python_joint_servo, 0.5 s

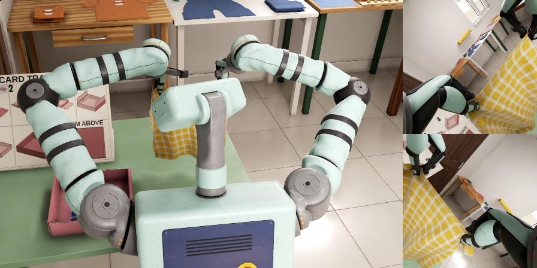R joints 125 69 -66 111 111 -98 91, 545 -107 308, 17 3 -99, 96 21 17, 0, tips 13 33 106, 19 40 105, 2 38 105. L joints 137 63 -79 108 112 -98 103, 544 72 308, 17 -1 -99, -98 9 -17, 0, tips 13 -32 105, 18 -41 105, 3 -40 106. Torso joints 125. Base. Camera -636 157 972, 81 -14 -57, -16 -99 3
right.servo_j([2.190, 1.206, -1.156, 1.930, 1.944, -1.718, 1.592])
right.gripper.move(0.000)
right.move_thumb(0.013, 0.033, 0.106)
right.move_index(0.019, 0.040, 0.105)
right.move_middle(0.002, 0.038, 0.105)
left.servo_j([2.392, 1.093, -1.385, 1.884, 1.957, -1.711, 1.790])
left.gripper.move(0.000)
left.move_thumb(0.013, -0.032, 0.105)
left.move_index(0.018, -0.041, 0.105)
left.move_middle(0.003, -0.040, 0.106)
torso.move(0.125)
base.move(0.000, 0.000, 0.000)

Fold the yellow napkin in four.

right.servo_j([2.188, 1.208, -1.155, 1.931, 1.944, -1.717, 1.589])
right.move_thumb(0.014, 0.049, 0.100)
right.move_index(0.017, 0.031, 0.101)
right.move_middle(0.004, 0.033, 0.102)
left.servo_j([2.393, 1.099, -1.387, 1.885, 1.960, -1.715, 1.792])
left.move_thumb(0.013, -0.039, 0.103)
left.move_index(0.017, -0.039, 0.104)
left.move_middle(0.003, -0.037, 0.105)
